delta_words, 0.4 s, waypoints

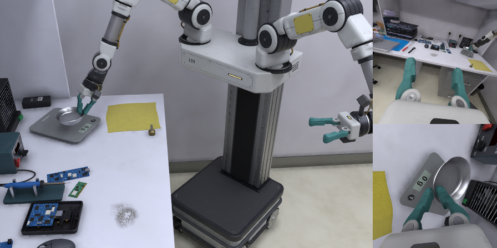R -369 769 1233, -41 87 -29, -70 -50 -51, 3. L 356 598 870, -98 7 -16, -16 7 98, 72. Camera 862, 0 56 83, 100 -1 0

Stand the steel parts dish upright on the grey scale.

R left 52 down 21 away 57 cw 9 close 3 L right 0 tipaway 0
